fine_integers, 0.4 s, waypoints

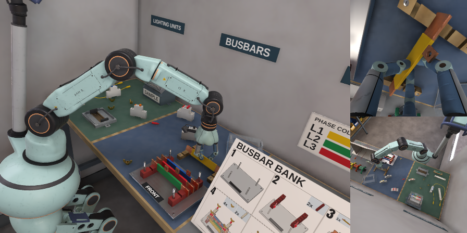R 406 -436 34, 0 0 -100, 100 1 0, 13, tips 0 -4 142, 15 13 147, -15 13 147. Base. Camera -229 -891 654, 61 62 -50, 74 -66 9
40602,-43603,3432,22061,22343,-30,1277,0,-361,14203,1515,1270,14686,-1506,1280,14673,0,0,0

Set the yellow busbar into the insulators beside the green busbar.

40620,-43599,5935,22046,22347,-26,0,0,1369,12889,1027,-197,14209,-1029,-191,14188,2,1,0
